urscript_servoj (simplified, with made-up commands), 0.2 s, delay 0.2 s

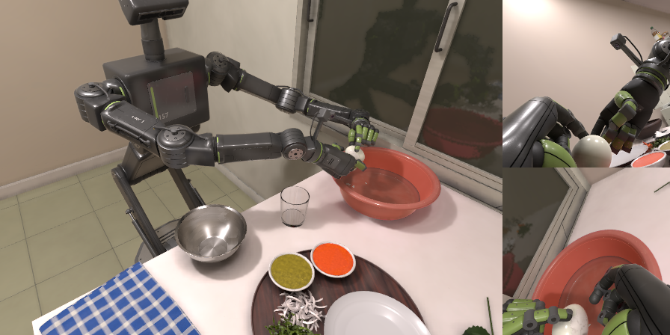R joints 81 -9 -82 44 -89 29 -104, 613 267 164, -17 92 -36, 95 6 -30, 29, tips 15 16 109, 16 77 110, 6 44 74, -10 40 66, -21 39 59. L joints 47 47 -31 57 150 -64 -80, 605 300 156, 37 -79 -49, -39 35 -85, 25, tips 16 -20 124, 15 -74 125, 7 -45 63, -10 -43 56, -22 -42 51. Torso joints 364. Camera 966 -476 665, -59 56 -58, 69 72 -1
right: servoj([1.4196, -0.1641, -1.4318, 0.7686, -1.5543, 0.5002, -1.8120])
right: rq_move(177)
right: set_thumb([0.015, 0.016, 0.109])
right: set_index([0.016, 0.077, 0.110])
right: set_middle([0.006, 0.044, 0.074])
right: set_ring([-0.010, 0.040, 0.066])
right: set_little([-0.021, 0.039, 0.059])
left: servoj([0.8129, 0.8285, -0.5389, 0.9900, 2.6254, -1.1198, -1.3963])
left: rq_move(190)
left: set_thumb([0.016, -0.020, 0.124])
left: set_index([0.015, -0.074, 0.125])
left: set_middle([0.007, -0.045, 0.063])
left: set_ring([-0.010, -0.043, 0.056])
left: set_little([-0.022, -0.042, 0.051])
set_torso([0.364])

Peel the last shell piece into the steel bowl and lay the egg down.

right: servoj([1.4359, -0.2149, -1.4849, 0.7011, -1.4691, 0.4763, -1.8533])
right: rq_move(193)
right: set_thumb([0.016, 0.017, 0.106])
right: set_index([0.017, 0.077, 0.107])
right: set_ring([-0.010, 0.040, 0.065])
left: servoj([0.8141, 0.8299, -0.5394, 0.9936, 2.6251, -1.1174, -1.3932])
left: rq_move(229)
left: set_thumb([0.017, -0.036, 0.121])
left: set_index([0.017, -0.059, 0.123])
left: set_middle([0.006, -0.045, 0.064])
left: set_ring([-0.010, -0.042, 0.056])
left: set_little([-0.021, -0.042, 0.051])
set_torso([0.363])
